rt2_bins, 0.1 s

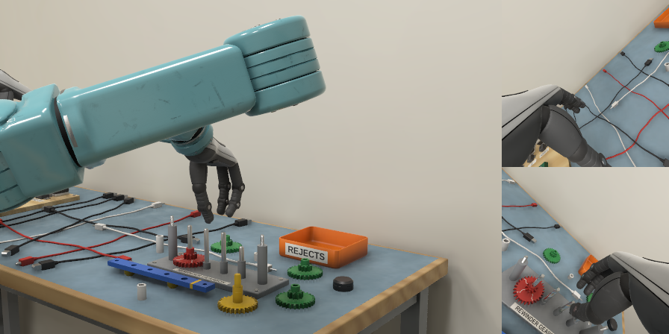R 526 -156 116, 8 0 -100, 100 1 8, 25, tips 15 27 125, 24 66 125, 6 67 125. L 459 292 206, 0 0 -100, -100 0 0, 96, tips 15 12 123, 21 -106 124, 4 -106 125. Base. Camera -269 -860 375, 77 61 -17, 62 -78 -1

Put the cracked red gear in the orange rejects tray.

0 129 142 124 128 128 128 190 128 128 128 128 128 128 128 128 128 128 128 128 128 128 128 0 128 128 128 128 128 128 128 128 128 128 128 128
